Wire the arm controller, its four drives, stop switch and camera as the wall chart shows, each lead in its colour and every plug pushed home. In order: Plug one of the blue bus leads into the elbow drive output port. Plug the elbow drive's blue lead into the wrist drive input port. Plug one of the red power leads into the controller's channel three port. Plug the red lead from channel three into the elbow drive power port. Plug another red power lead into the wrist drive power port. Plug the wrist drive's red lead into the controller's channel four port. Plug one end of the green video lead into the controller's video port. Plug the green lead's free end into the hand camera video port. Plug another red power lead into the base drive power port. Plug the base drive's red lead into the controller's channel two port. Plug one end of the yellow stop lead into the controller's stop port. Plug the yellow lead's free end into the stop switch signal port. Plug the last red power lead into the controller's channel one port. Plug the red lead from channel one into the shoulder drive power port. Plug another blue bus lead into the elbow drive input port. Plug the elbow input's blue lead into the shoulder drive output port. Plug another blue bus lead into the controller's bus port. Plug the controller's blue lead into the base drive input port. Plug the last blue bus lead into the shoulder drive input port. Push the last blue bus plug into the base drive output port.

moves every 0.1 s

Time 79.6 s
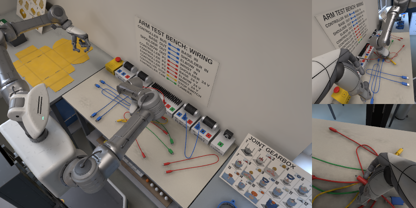C552 R483812462558581494431546444009t517532622i519568621m507547580r489543571e496717413 L394735525500594466400500501010t517468622i518430623m507453580r489457571e304690491

Ri498504504
hold
Ri498505505
hold
Ri498506505
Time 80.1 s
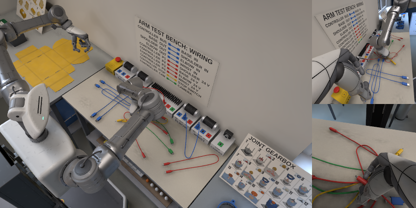C552 R483812462558581494431546444009t517532622i518567622m507547580r489544572e496717413 L394735525500594466400500501010t517468622i518430623m507453580r489457571e304690491

Ri498507504
R504505500499502501500
R504504500497505504500
R503503500496506507500i497508504
R503503500495507508500
